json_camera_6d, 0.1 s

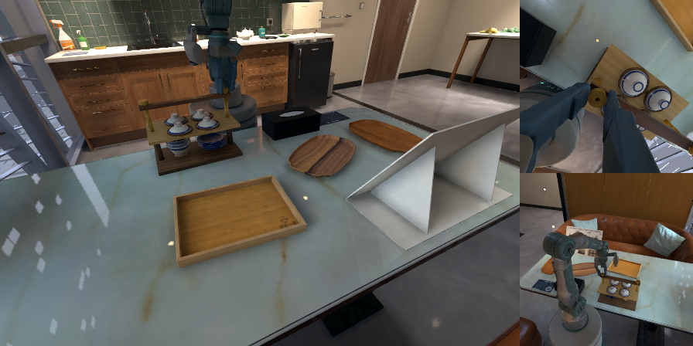R -134 -288 820, -4 86 51, -75 31 -58, 27. Base. Camera 1187, -3 -83 -56
{"arm": {"position": [-0.134, -0.288, 0.820], "rotation": [0.660, 0.406, -0.632, -0.750, 0.311, -0.584], "gripper": 0.027}, "base": [0.000, 0.000, 0.000]}

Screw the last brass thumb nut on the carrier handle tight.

{"arm": {"position": [-0.134, -0.287, 0.821], "rotation": [0.653, 0.412, -0.635, -0.756, 0.302, -0.581], "gripper": 0.000}, "base": [0.000, 0.000, 0.000]}
